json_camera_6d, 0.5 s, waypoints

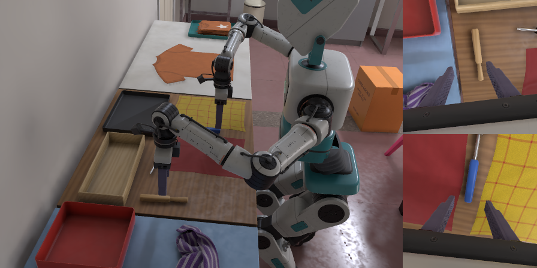R 72 -56 1655, -5 82 58, 5 -57 82, 67. L -118 152 1249, -7 78 62, 3 -62 79, 71. Base. Camera 964, 5 -82 -58
{"right": {"position": [0.072, -0.056, 1.655], "rotation": [-0.998, -0.069, 0.015, 0.052, -0.575, 0.817], "gripper": 0.067}, "left": {"position": [-0.118, 0.152, 1.249], "rotation": [-0.997, -0.080, -0.020, 0.034, -0.618, 0.785], "gripper": 0.071}, "base": [0.000, 0.000, 0.000]}

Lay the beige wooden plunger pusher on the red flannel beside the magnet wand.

{"right": {"position": [0.069, -0.020, 1.677], "rotation": [-0.998, -0.066, 0.013, 0.048, -0.567, 0.822], "gripper": 0.000}, "left": {"position": [-0.149, 0.152, 1.288], "rotation": [-0.999, -0.046, -0.030, 0.002, -0.577, 0.816], "gripper": 0.042}, "base": [0.000, 0.000, 0.000]}
